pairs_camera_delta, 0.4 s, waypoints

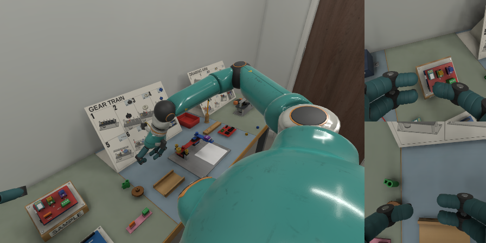R -132 148 725, -33 77 55, 62 -26 74, 28, tips 0 -23 129, 12 22 130, -12 22 131. L -411 174 419, -33 22 92, 90 -24 37, 17, tips 0 18 129, 12 -17 131, -12 -16 130. Base. Camera 589, -2 -86 -51

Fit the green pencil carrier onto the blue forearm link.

R: position x=-39 y=+31 z=-9 rotation rx=+6.2 ry=-20.5 rz=-22.7 grip=+1 thumb thumb_x=+0 thumb_y=+0 thumb_z=+0 index index_x=+0 index_y=+0 index_z=+0 middle middle_x=+0 middle_y=+0 middle_z=+0 | L: position x=+0 y=+0 z=+0 rotation rx=+0.1 ry=+0.0 rz=+0.0 grip=+1 thumb thumb_x=+0 thumb_y=+0 thumb_z=+0 index index_x=+0 index_y=+0 index_z=+0 middle middle_x=+0 middle_y=+0 middle_z=+0 | base forward=+0 left=+0 turn_left=+0.0
